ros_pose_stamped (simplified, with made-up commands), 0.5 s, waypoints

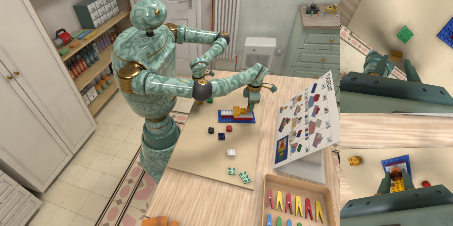R 580 -2 83, 0 -1 -100, 21 -98 1, 29. L 292 50 60, 1 0 -100, 51 -86 0, 46. Base. Camera 559 -859 834, -34 65 -68, 93 36 -13
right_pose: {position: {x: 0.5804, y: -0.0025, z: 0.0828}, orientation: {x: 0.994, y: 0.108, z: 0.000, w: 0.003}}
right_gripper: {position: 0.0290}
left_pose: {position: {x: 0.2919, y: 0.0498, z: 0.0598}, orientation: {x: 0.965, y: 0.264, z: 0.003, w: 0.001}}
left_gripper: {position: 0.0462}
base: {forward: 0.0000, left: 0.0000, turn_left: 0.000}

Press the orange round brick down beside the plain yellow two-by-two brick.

right_pose: {position: {x: 0.5791, y: -0.0029, z: 0.0662}, orientation: {x: 0.994, y: 0.108, z: 0.000, w: 0.003}}
right_gripper: {position: 0.0000}
left_pose: {position: {x: 0.2919, y: 0.0498, z: 0.0597}, orientation: {x: 0.965, y: 0.264, z: 0.003, w: 0.001}}
base: {forward: 0.0000, left: -0.0001, turn_left: 0.000}
